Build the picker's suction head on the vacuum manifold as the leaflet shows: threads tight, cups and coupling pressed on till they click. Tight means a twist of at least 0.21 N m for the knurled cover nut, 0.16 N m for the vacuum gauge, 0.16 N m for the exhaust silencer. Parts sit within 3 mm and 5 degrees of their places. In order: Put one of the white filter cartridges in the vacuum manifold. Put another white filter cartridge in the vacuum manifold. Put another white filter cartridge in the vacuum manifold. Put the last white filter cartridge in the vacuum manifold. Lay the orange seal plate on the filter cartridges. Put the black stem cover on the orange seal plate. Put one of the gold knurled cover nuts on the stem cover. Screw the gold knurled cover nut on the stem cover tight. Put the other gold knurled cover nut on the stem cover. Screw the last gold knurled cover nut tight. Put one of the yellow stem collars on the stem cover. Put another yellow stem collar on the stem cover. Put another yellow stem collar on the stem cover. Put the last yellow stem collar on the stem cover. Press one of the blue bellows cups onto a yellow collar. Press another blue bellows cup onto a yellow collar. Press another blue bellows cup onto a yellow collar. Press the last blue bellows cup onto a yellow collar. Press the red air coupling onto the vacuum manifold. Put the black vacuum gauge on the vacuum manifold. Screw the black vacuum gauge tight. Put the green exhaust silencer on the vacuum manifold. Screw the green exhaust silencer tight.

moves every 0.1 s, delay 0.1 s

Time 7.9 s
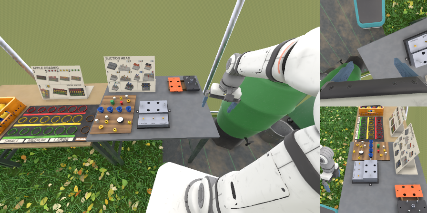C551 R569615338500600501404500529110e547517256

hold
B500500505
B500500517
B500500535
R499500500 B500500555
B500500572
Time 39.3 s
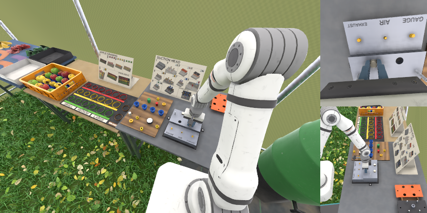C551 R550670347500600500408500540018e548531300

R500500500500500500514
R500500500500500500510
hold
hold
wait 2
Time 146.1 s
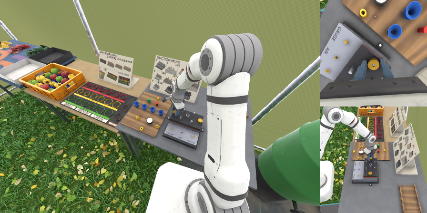C551 R526663368500600501456499590036e536536306

R500500500500445500500
R500500500500446500500
R500500500500446500500
R500499499500445500500
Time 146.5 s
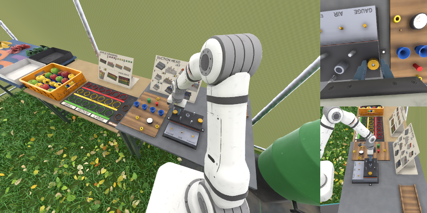C551 R526663368500600501406500533036e536536306

R500499499500445500500
R500500500500445500500
R500500500500445500500
R500500500500445500500
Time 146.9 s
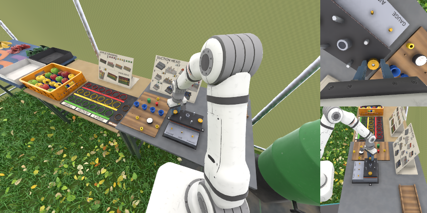C551 R526663368500600501410500456036e536536306

R500500500500445500500
R500500500500446500500
R500500500500446500500
R500499500500445500500
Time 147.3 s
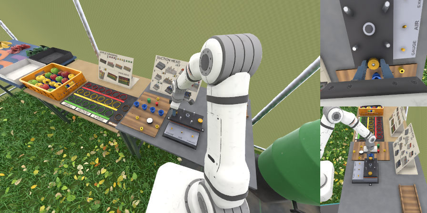C551 R526663368500600501467500406036e536536306

R500499500500445500500
R500500500500445500500
R500500500501445500500
R500500500501445500500
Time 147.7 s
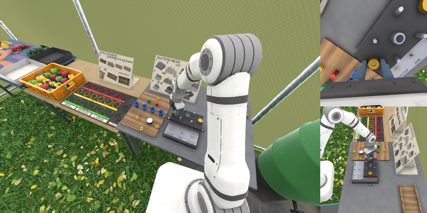C551 R526663368500600500543500410036e536536306

R500500499500449500500
R500500499500467500500
R500500500500487500500
hold
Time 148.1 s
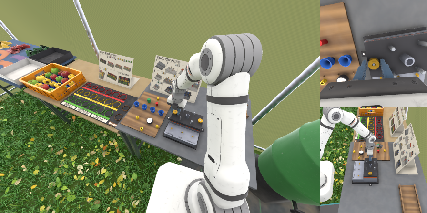C551 R526663368500600501590500456036e536536306

R500500500500500500464
hold
hold
hold
R500499500
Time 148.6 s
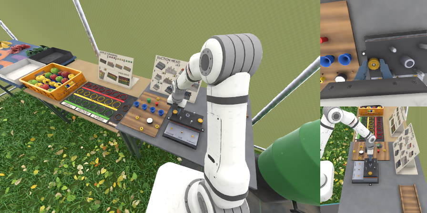C551 R526663368500600501591500458028e536536306

hold
R500499500500504500500
R500499500500522500500
R500499500500542500500
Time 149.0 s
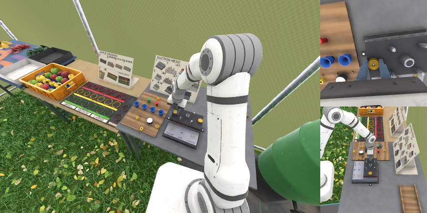C551 R526663368500600501589500454027e536536306

R500499500500552500500
R500499500500554500500
R500499500500555500500
R500499500500555500500
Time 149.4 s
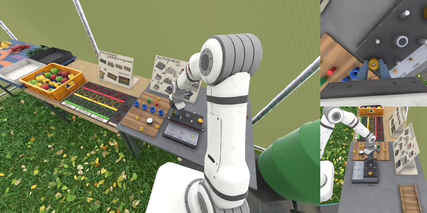C551 R526663368500600501535501406027e536536306

R500499500500555500500
R500499500500555500500
R500499500500555500500
R500499500500555500500
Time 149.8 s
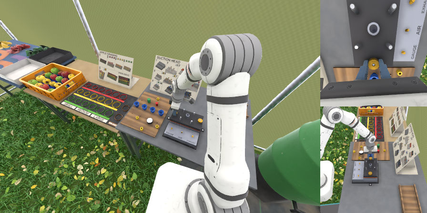C551 R526663368500600501458501409027e536536306

R500499499500555500500
R500500499500555500500
R500500499500555500500
R500500499500554500500
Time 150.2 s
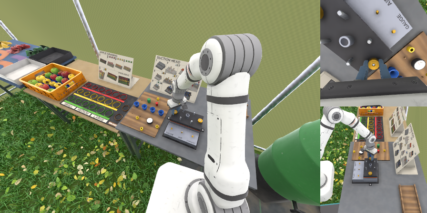C551 R526663368500600501406500465027e536536306

R500500499500554500500
R500500499500555500500
R499500499500555500500
R499500499500555500500
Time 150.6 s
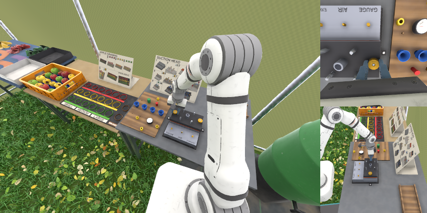C551 R526663368500600501409500542027e536536306

R499500499500555500500
R499500499500555500500
R499500499500555500500
R499500499500555500500
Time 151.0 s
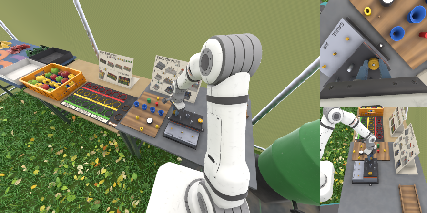C551 R526663368500600501465499594027e536536306

R499500500500554500500
R499500500500554500500
R499500500500555500500
R499500500500555500500
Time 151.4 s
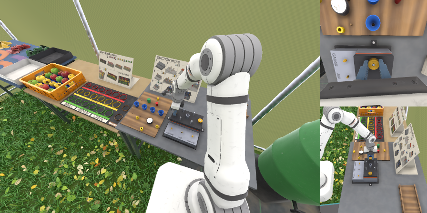C551 R526663368500600501541499591027e536536306

R499500500500555500500
R499500500500551500500
R499500500500533500500
R499500500500513500500
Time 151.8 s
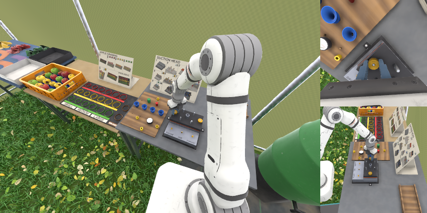C551 R526663368500600501592500540027e536536306

hold
hold
R499500500500500500515
R499500500500500500509
hold
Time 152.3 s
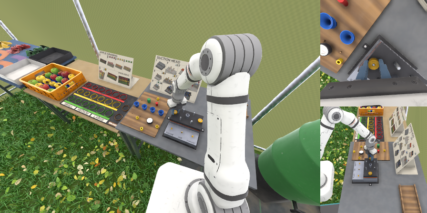C551 R526663368500600501594500535027e536536306

hold
R500499500500496500500
R500499500500478500500
R500500500500458500500
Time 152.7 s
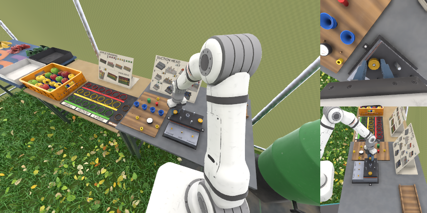C551 R526663368500600501593500536036e536536306

R500500500500447500500
R500500500500445500500
R500500500500445500500
R500500500500445500500
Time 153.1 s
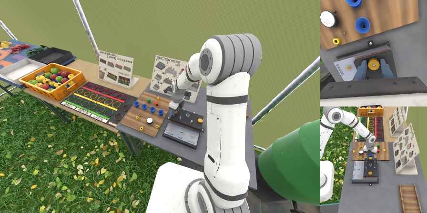C551 R526663368500600501550499587036e536536306

R500500500500445500500
R500499500500445500500
R500499500500446500500
R500500500500446500500
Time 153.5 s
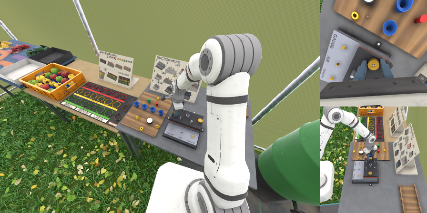C551 R526663368500600501474499597036e536536306

R501500500500445500500
R501500499500445500500
R500500499500445500500
R500500500500445500500
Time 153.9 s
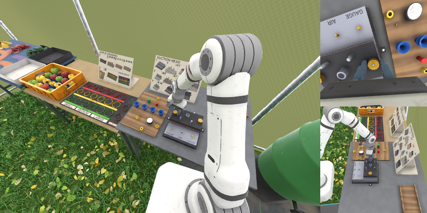C551 R526663368500600501413499550036e536536306

R500500500500445500500
R500499500500445500500
R500499500500445499500
R500500500500445499500
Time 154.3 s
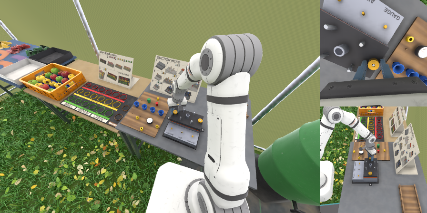C551 R526663368499600501403500474036e536536306

R500500500500446500500
R500500500500446500500
R500500500500445500500
R500500500500445500500
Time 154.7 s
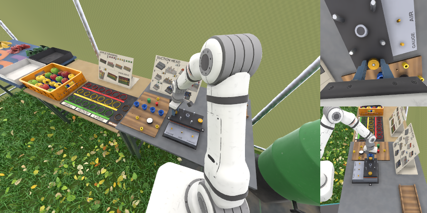C551 R526663368500600501450501414036e536536306

R500500500500445500500
R500499500500445500500
R500499499500445500500
R500500500500446500500
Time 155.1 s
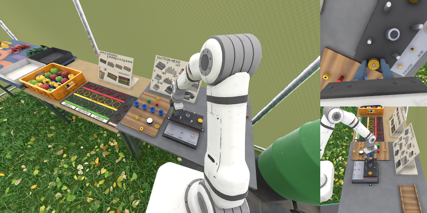C551 R526663368500600501526501403036e536536306

R500500500500446500500
R500500500500449500500
R500500500500467500500
R500500500500487500500
